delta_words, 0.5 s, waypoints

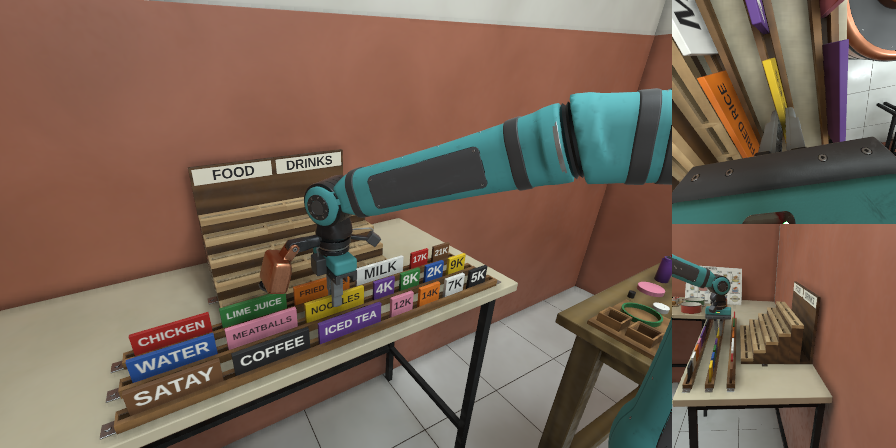R -12 429 582, 0 100 0, 45 0 -89, 7. Base. Camera 463, -1 40 92, 100 2 0

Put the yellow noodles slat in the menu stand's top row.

R left 4 up 26 away 3 close 7 B500500500
